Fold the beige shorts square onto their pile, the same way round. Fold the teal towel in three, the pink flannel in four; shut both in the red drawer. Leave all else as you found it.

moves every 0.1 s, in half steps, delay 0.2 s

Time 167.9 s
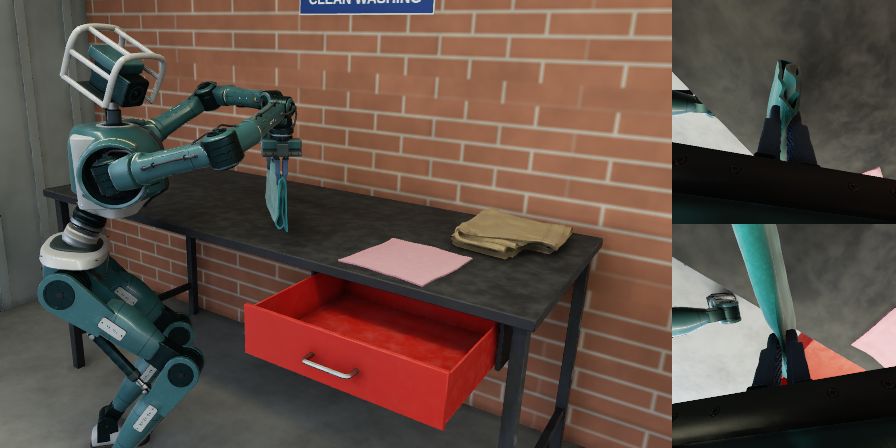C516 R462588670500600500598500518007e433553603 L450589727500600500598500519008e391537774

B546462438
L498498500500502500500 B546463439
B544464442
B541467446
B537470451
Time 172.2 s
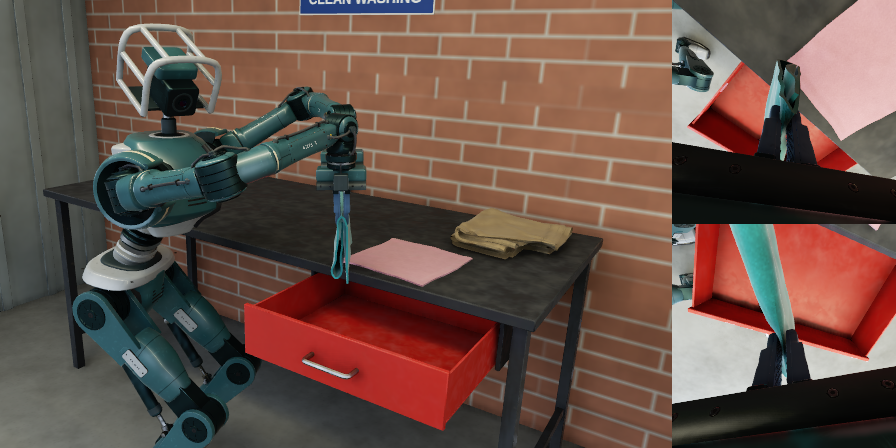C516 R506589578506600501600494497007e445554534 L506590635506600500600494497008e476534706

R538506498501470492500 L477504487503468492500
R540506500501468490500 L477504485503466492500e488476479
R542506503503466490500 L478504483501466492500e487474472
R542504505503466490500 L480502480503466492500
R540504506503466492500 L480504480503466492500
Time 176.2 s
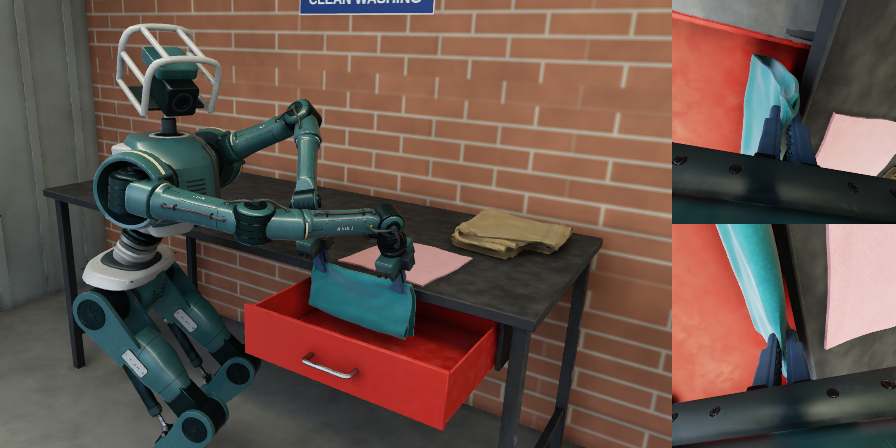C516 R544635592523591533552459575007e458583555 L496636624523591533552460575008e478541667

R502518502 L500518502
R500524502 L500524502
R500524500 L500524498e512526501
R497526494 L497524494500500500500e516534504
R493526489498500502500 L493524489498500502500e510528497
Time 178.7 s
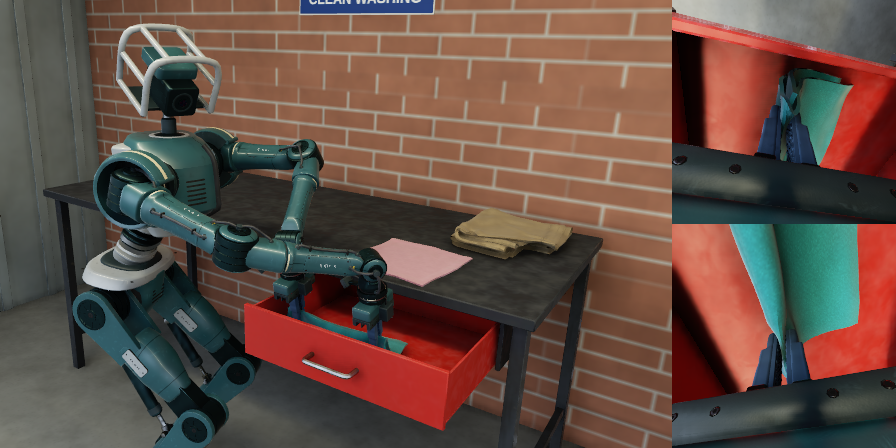C516 R527661568511598516556480581007e450593541 L479662600512598517556480580008e480566655

L497510494e502518502
R498502498 Le502506504
L500500500
hold
hold
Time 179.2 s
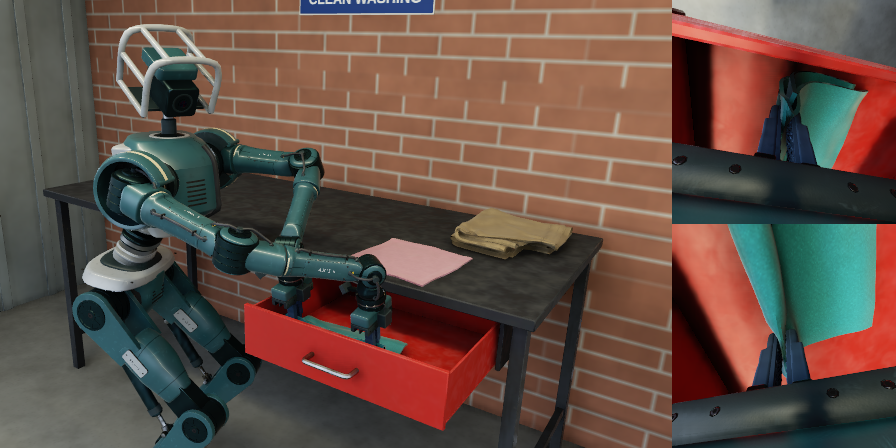C516 R526664567510598514556483581007e449594541 L478665599510598514556482581008e481572656

hold
hold
R500502502
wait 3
R498500498500500500509 L500500500500500500508
R498500498500500500521 L500500498500500500520
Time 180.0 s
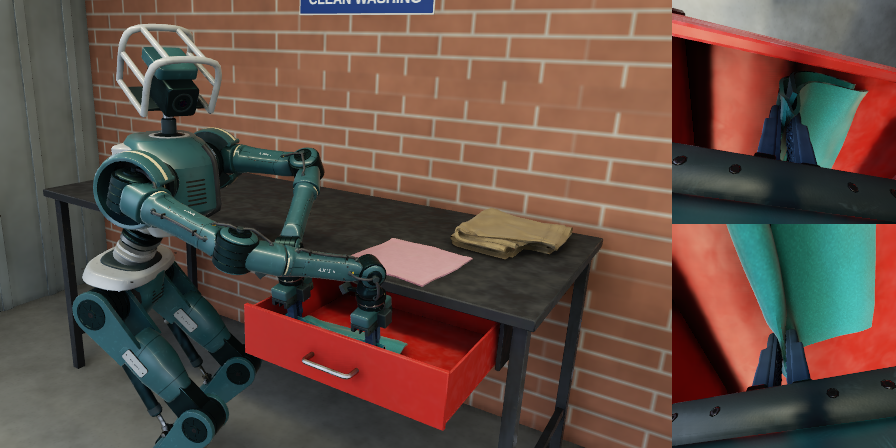C516 R526664567510598515556483581007e450594541 L478665599510598514556482581008e481572656

R498498498 L498500498
R498498498500500500520 L496498498500500500516
R498496496 L496496496
R496496496500500500513 L498494496500500500513
R496492496 L498494496
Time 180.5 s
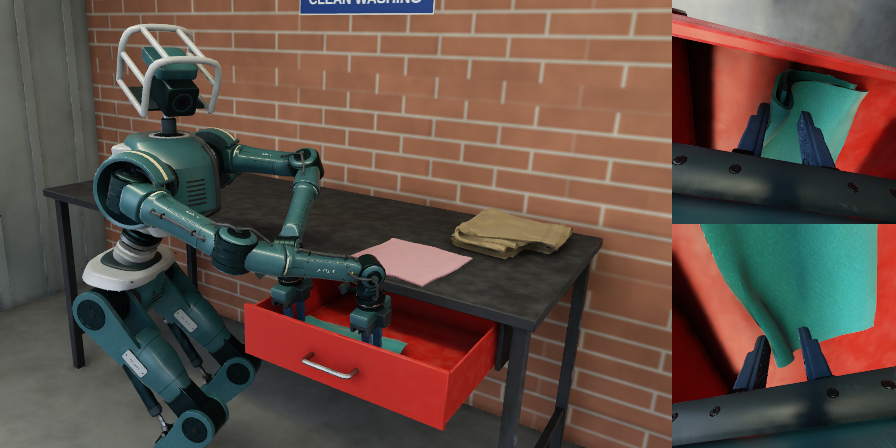C516 R526664566510598515556482581037e449594541 L478665598510598514556482581037e481572655

R498490496500500500506 L496492496500500500506
R498486496e499484492 L498488498
R498482498500500500503e499484492 L498482500500500502503
R498476498 L498476498
R498472498 L500470498
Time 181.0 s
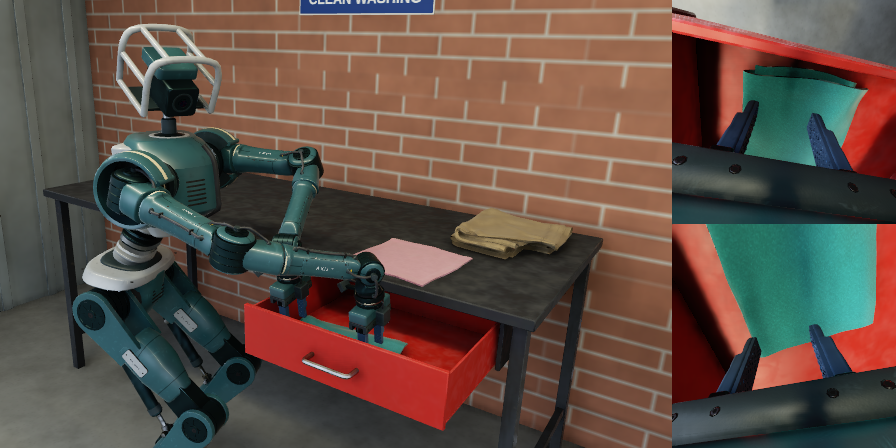C516 R525662565510598515556482581055e448593539 L477662597510598514556482581055e481571655

R500462500 L500462500
R502454502 L500454502
R504446504 L502444502
R506436505500500500503 L506436505
R505430507 L505430507
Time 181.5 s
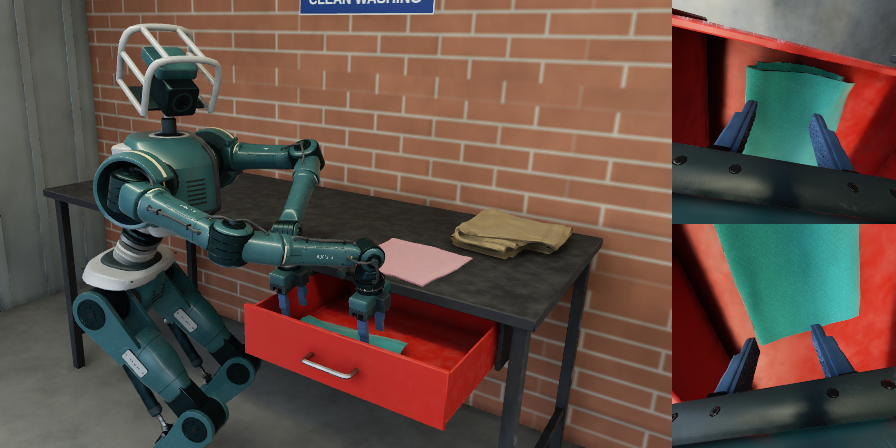C516 R525653565510598514556482581058e448588536 L477653597509599514557483581058e481565657

R505428509 L505430509
R507434511e506462505 L507434511
R507442513 L509442511
R507454509 L507454511
R505466507 L503466506
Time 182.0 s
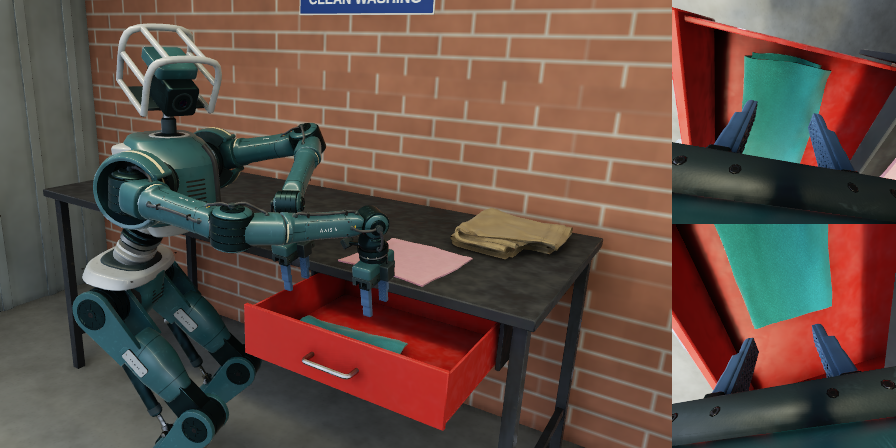C516 R526634567510598515556482581061e449580536 L478635599509599514557483581058e481555663

R504480504 L504480504500500498500
hold
hold
hold
R502492502500506502500 L511492511502506502503
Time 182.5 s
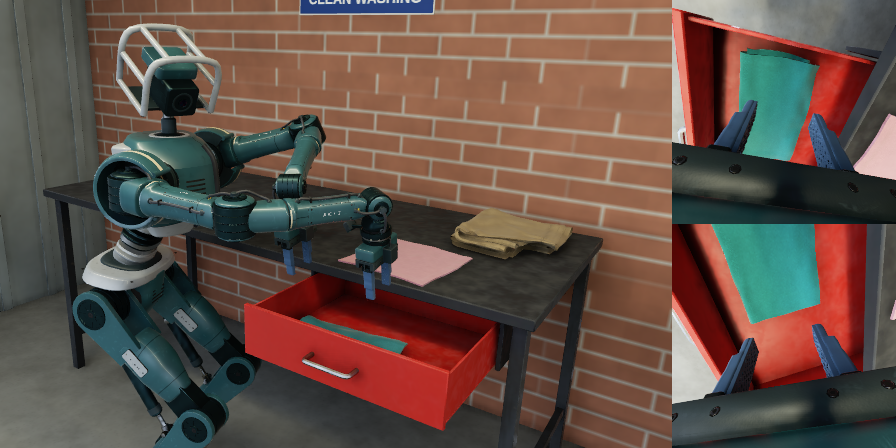C516 R528626569510598514556482581061e451576538 L480627601510598514556483581058e481550666

R505484507502512504500 L523484525501512506500
R507482511503516506500 L531482534501516506500
R507482511503518506500 L532484538503518506500
R507482513503520506500 L536484540503520506500
R508484515503522508500 L542484543503520508500
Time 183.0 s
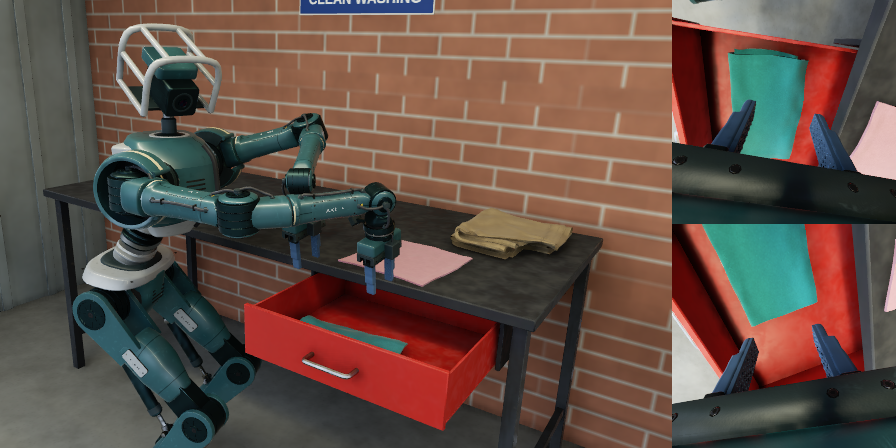C516 R529623570508599515564483575061e452574540 L485624606508599515564484575061e483550671

R506486517503522508500 L546484543505522509500
R506486517505524509503 L547486545505524507500
R506486519505524509500 L549486546505526507500
R508486523505526507500 L553488548507526509503
R507488525507528507500 L555490548509528509500
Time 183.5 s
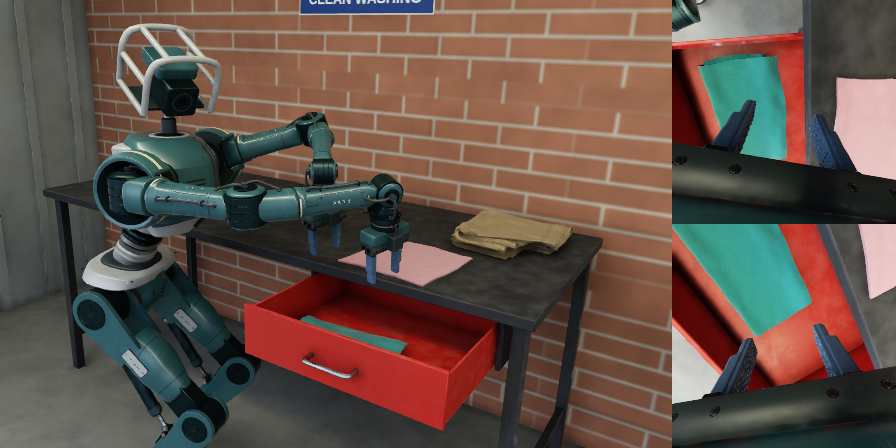C516 R530619575504598518580486558064e455572547 L497619618504598517580486559061e485550682

R505492527509528509500 L557492549509528507500
R505494529509528509500 L561492549509528507500
R504494533509530507500 L561494547509530507500
R504494535510530505500 L563496545510532505500e499500506
R506496535510530505500e503498508 L564498543510530505500
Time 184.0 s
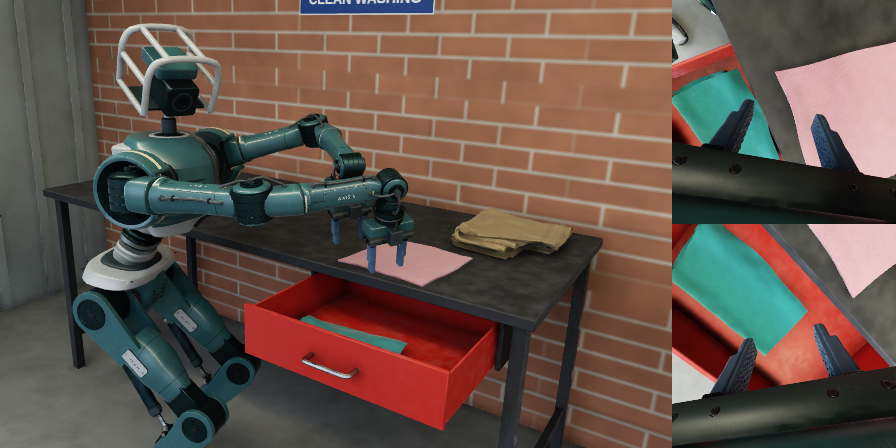C516 R532616581502597524592489537064e458572553 L511617630502597524592489537064e486552688

R506500539510530505500e505500509 L564498541511530505500
R506500541511530505503e502504504 L562502541511532505500
R505502543511530505500e498506502 L562502539512532503500
R506504541512530503500 L562504537512530501503
R507506545512530503500 L563506535512530501500
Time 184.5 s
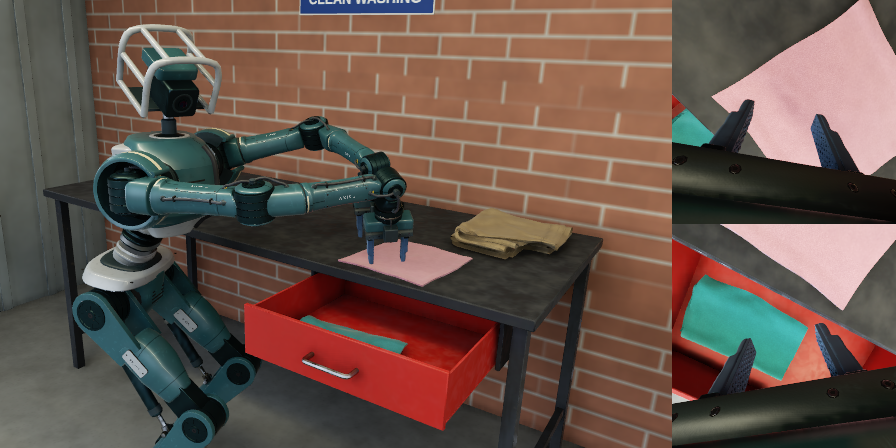C516 R534616593506594533600492505067e458572555 L530616643505594533600493505064e486554688

R507510543512530503500 L559508533512530501500
R507508547512530501500 L559508531510530501500
R507508547512530499500 L557512528510530501500
R509512547512528499500 L553512526512530499500
R509514545510526499500 L552514524512528497500
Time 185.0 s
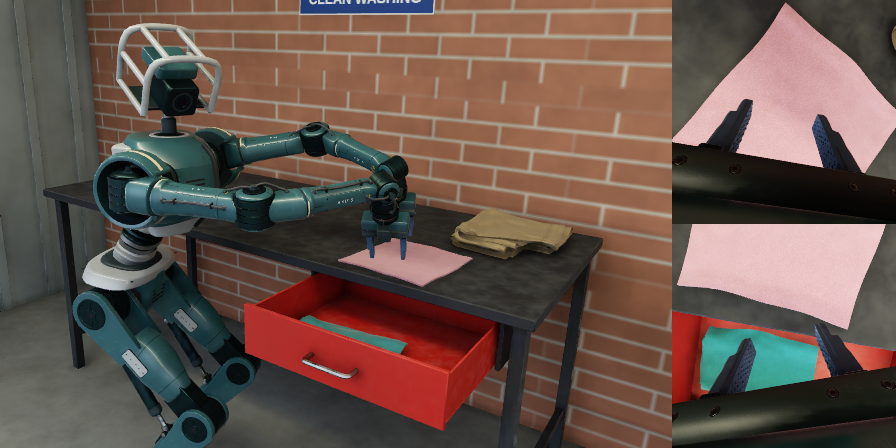C516 R536618605514590540597495476067e458575555 L547618652514591540597496476067e487558685

R509514545510524499500e500504504 L548514523510526497500
R509516543510524499503e501504506 L544514519508524497500
R509516543508524499500e501512510 L542516519508524497500
R508518541508522497500e505512511 L540518517508522497503
R508518539508520497500e503512510 L536520516506520499500
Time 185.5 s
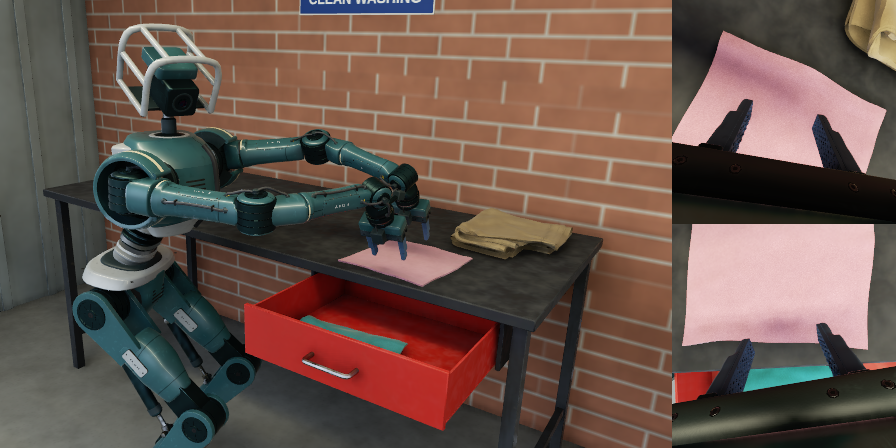C516 R538622617526586544588498452070e459578556 L560622658526586544588498452067e488563681

R510518533506518497500 L533518514506518499500
R509518531506516497500 L529518511506516497500
R507518527506514499500 L523518509506514497500
R504510517 L513510506502510498500
R502502504500502498500 L506504503
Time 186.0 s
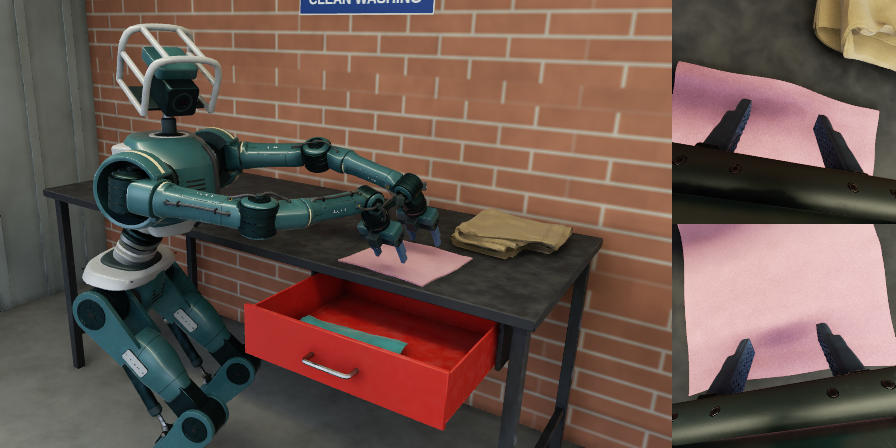C516 R541627627536582544578500437070e459581560 L569627662535583544578500437070e488568679

L502500500500500498500
hold
hold
R500506500 L498504502
R502512500 L498510502
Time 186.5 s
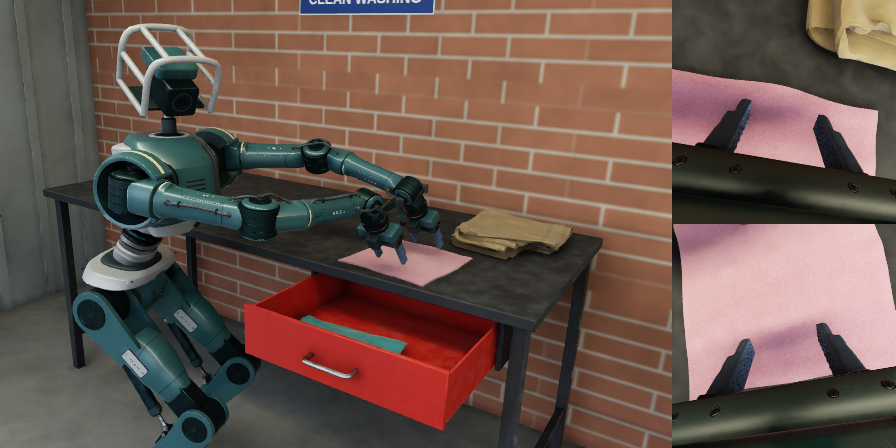C516 R541628628537582544577500436070e460582560 L571628663537582544576500435070e488569679

R502518500 L498516502
R500518500 L496518502
R500518500 L496514502
R500514500 L498512502
R500508500
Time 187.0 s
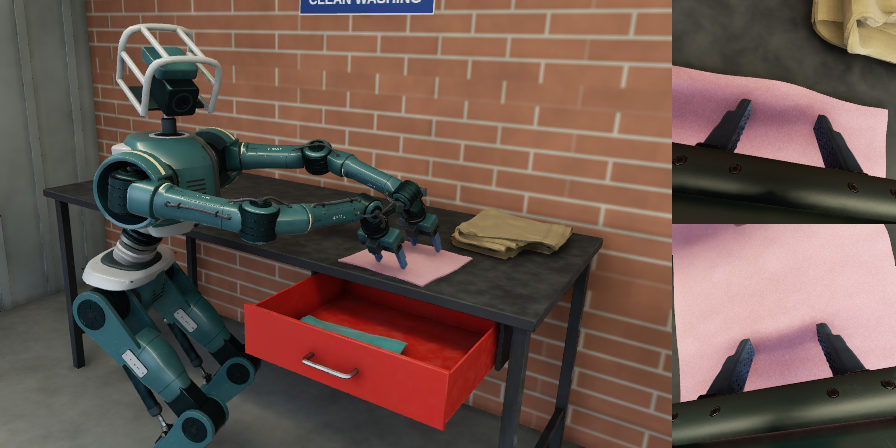C516 R541631628537582544577500436070e459584561 L570632663537582544576500435070e488570680

hold
hold
R500506500 L500504500
R500508500 L500508500
R500508500
hold
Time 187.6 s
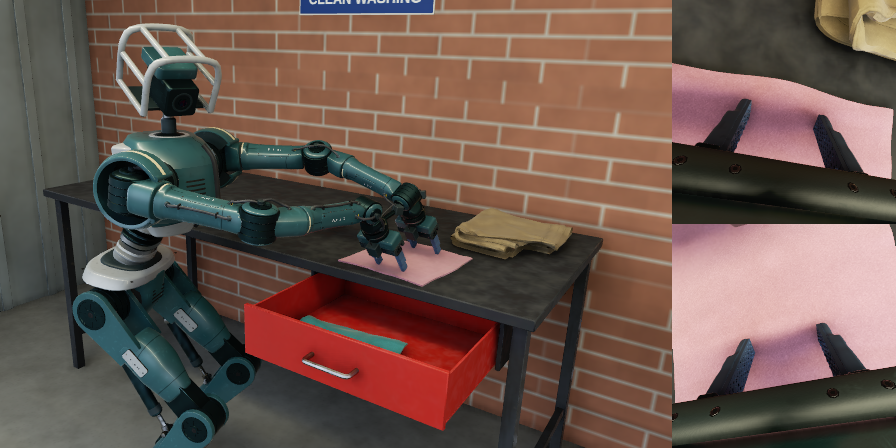C516 R541633628537582544577499436070e459585561 L570633663537582544576500435070e488571681

hold
R500508500500500502490 L500504500500500502490
R500508500500500502490 L500506500500500502490
L500506500500500500490
R500508500500500502503
L500504500500500502503
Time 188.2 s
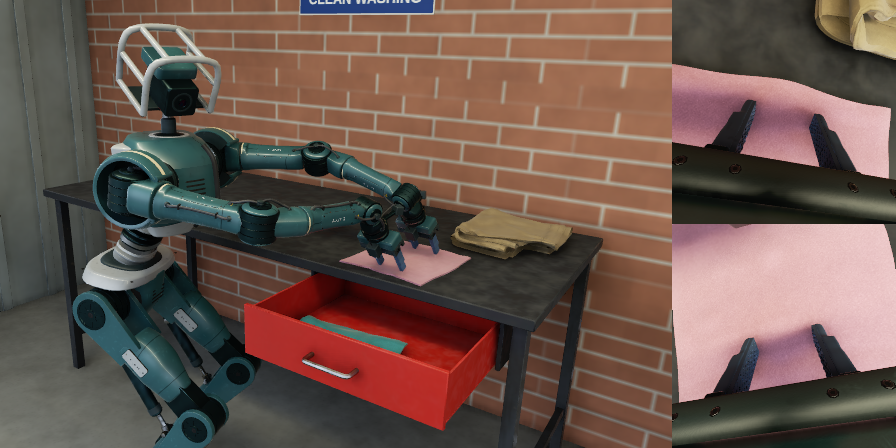C516 R541633628538581544577500436060e459585561 L570633663537582544576500435061e488571680

R500508500
hold
hold
R500508500500500502490 L502506500500500500490
R500508500500500502490 L502506500500500500490
L500504500500500500496
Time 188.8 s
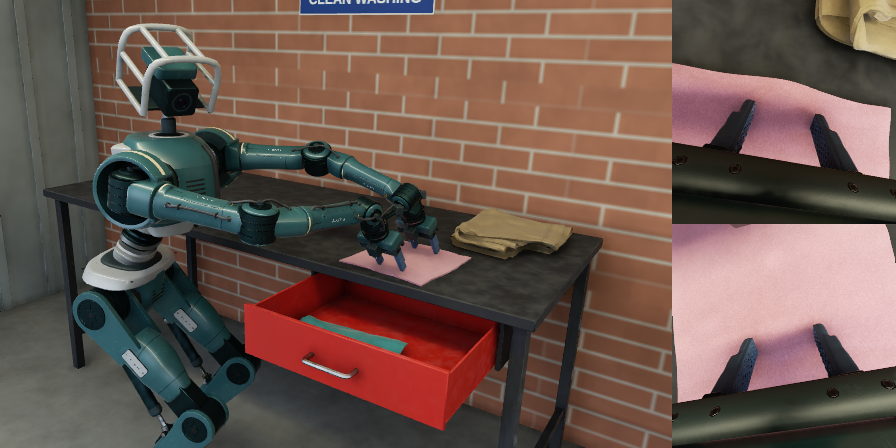C516 R541633628537581544577500436063e459586561 L570633663537582544576500435063e488571680

L500504500500500502503
R498508500498500502493 L500506500500500502493
L500506500500500500490
hold
R500508500
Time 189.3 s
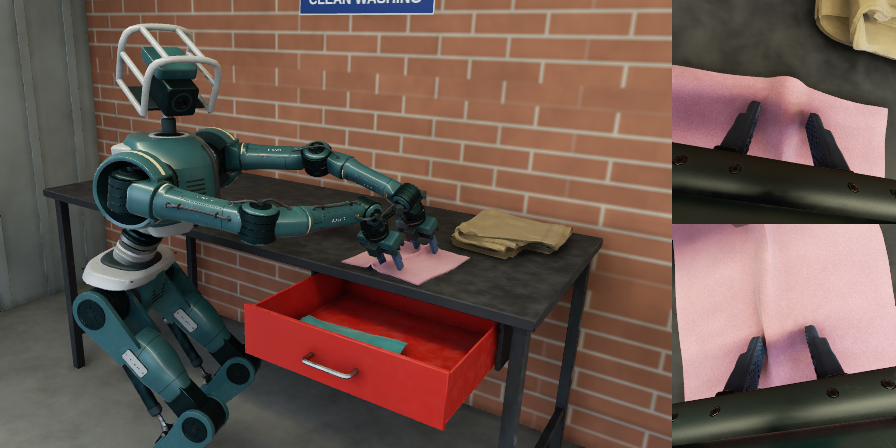C516 R541633628537582544577499436046e459585561 L570633663537582544576500436047e488571680

hold
R500508500500500502493 L500506502500500502493
hold
hold
hold
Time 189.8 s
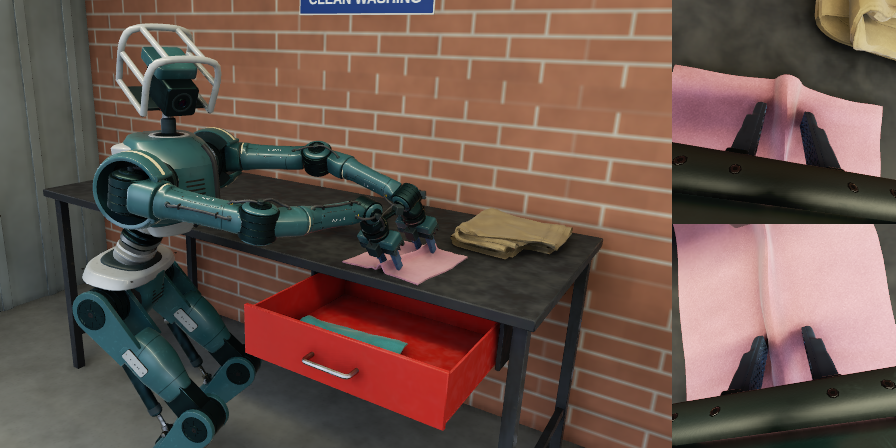C516 R541633628537582544577500436039e459585561 L570633663537582544576500436039e488571680

R500508500500500502492 L500506500500500500493
hold
hold
hold
R500508500500502500493 L500506500500500502492
hold
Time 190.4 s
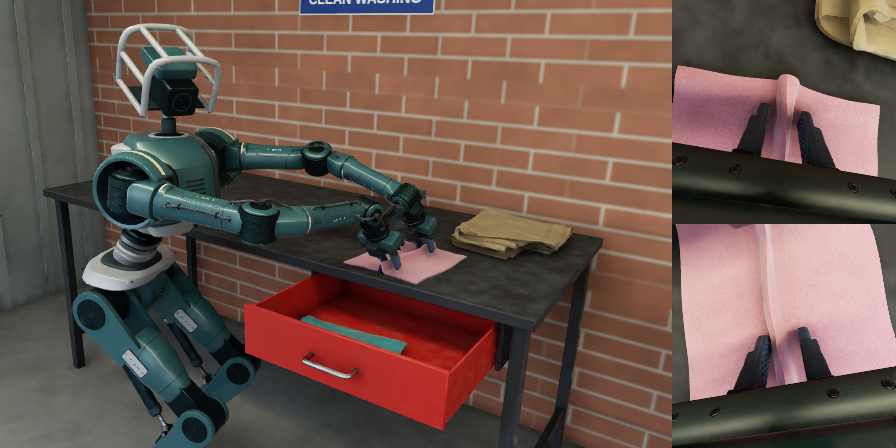C516 R541633628537582544577500436032e459585561 L570633663538582544576500436032e488571680

R498508500500500502500
hold
R500508500500500502492 L500506500500500500493
hold
hold
